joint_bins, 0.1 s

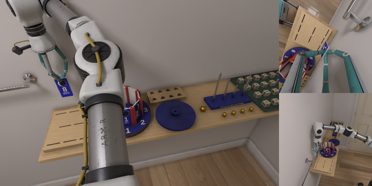R joints 119 12 -92 38 -83 100 -149, 760 -72 212, 10 -1 -99, 99 -9 10, 0, tips 0 -8 198, 4 4 199, -4 4 199. Torso joints 216. Base. Camera 101 -262 592, 75 -17 -64, -27 -96 -7

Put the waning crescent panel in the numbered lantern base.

128 128 128 128 128 128 128 37 128 128 128 128 128 128 128 128 128 128 128 128 128
